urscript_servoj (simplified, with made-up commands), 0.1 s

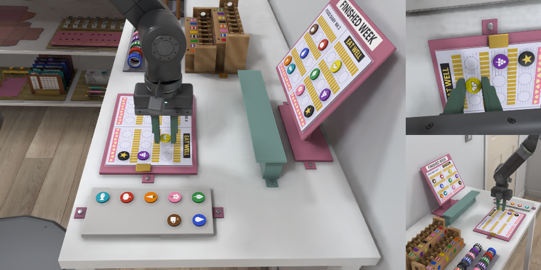R joints -2 48 94 -1 38 101, 534 -48 48, 0 -1 -100, -99 15 -1, 23. Torso joints 479. Camera 482 -629 564, 17 73 -66, 98 -18 5
servoj([-0.0397, 0.8342, 1.6407, -0.0126, 0.6614, 1.7674])
rq_move(202)
set_torso([0.479])

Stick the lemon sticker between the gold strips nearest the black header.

servoj([-0.0601, 0.8445, 1.6321, -0.0029, 0.6603, 1.7792])
